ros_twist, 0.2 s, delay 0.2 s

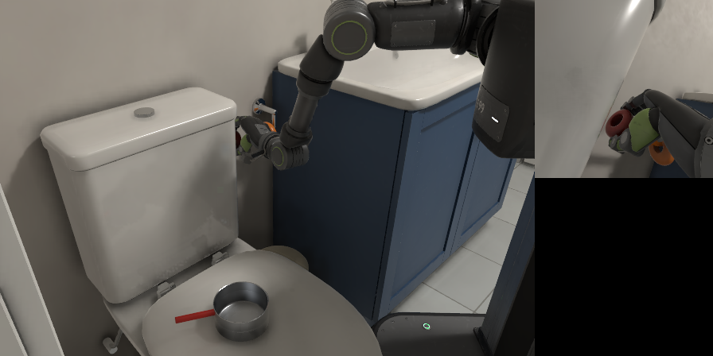R 562 -388 191, 60 -47 -64, 18 -70 69, 49, tips 16 17 113, 26 83 113, 7 83 114, -12 48 56, -26 45 51. Camera 434 637 674, 4 -86 -50, -100 -4 -1

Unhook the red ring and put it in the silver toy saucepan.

twist: {linear: {x: -0.152, y: 0.145, z: 0.025}, angular: {x: 0.27, y: 0.19, z: 0.18}}
gripper: {position: 0.035}
thumb: {thumb_x: 0.000, thumb_y: 0.000, thumb_z: 0.000}
index: {index_x: 0.000, index_y: 0.000, index_z: 0.000}
middle: {middle_x: 0.000, middle_y: 0.000, middle_z: 0.000}
ring: {ring_x: 0.000, ring_y: 0.000, ring_z: 0.000}
little: {little_x: 0.000, little_y: 0.000, little_z: 0.000}
